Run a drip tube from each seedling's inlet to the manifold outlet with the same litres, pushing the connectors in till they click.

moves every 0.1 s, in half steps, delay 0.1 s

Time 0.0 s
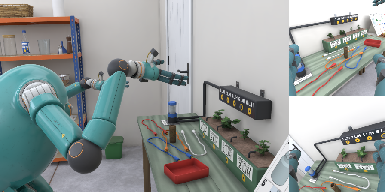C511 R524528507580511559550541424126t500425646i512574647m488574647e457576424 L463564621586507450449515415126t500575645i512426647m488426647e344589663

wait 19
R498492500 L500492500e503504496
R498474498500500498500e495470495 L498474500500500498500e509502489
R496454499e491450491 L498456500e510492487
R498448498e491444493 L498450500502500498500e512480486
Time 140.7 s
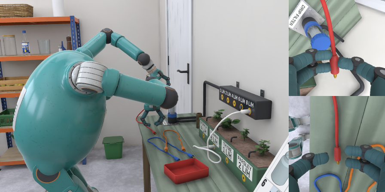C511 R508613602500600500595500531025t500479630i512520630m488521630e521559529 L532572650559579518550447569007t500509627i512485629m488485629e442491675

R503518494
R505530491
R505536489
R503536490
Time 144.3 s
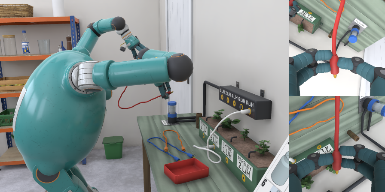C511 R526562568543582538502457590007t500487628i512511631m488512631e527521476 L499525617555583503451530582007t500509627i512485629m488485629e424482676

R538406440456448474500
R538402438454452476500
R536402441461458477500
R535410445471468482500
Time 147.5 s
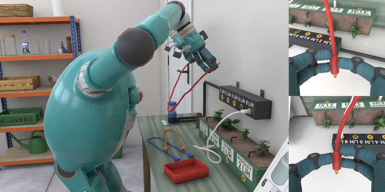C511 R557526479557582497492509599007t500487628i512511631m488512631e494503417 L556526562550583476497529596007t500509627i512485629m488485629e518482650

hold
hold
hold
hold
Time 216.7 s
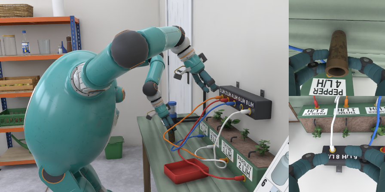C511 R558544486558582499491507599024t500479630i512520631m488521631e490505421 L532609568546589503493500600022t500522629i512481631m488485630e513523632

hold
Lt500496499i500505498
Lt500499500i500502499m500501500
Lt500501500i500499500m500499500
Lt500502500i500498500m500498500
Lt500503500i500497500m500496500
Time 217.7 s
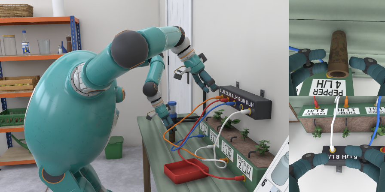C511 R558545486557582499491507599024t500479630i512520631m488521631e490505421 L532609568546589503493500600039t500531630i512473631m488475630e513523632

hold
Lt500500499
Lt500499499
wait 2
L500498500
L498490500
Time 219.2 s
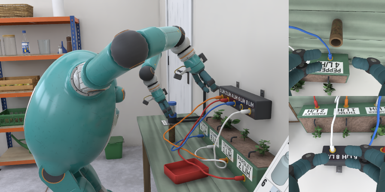C511 R558545486557582499491507599024t500479630i512520631m488521631e490505421 L528588570546589503492501600047t500533629i512468630m488469630e509509636

Re500500500 L517428568495498491500e431456588
L521428580492498489500e414460596
L523428582492500487500
L523432578492500489500
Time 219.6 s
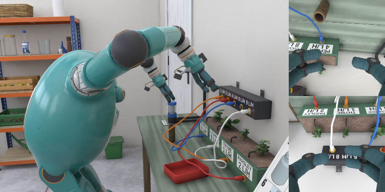C511 R558544486558582500491507599024t500479630i512520631m488521631e490505421 L532572585552585499492506599047t500533629i512468630m488469630e495500653

L522440572495498491500
L517454554
L510470533500500498500
L506486515
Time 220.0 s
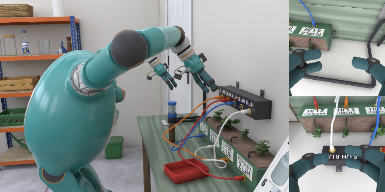C511 R558544486558582499491507599024t500479630i512520631m488521631e490505421 L536560598556582496492510599047t500533629i512468630m488469630e477498668

hold
hold
hold
hold
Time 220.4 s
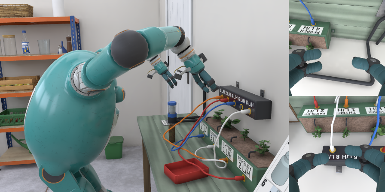C511 R558545486557582499491507599024t500479630i512520631m488521631e490505421 L536559600557582496492510599047t500533629i512468630m488469630e475498670

hold
hold
hold
hold
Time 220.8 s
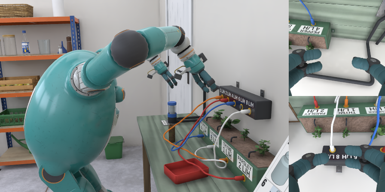C511 R558545486558582499491507599024t500479630i512520631m488521631e490505421 L536559599557582496492510599047t500533629i512468630m488469630e475498669

hold
hold
hold
hold
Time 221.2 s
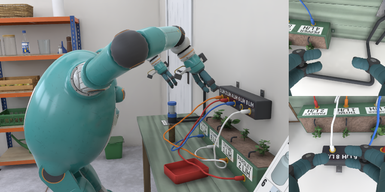C511 R558545486558582499491507599024t500479630i512520631m488521631e490505421 L536559599557582496492510599047t500533629i512468630m488469630e475498669

done
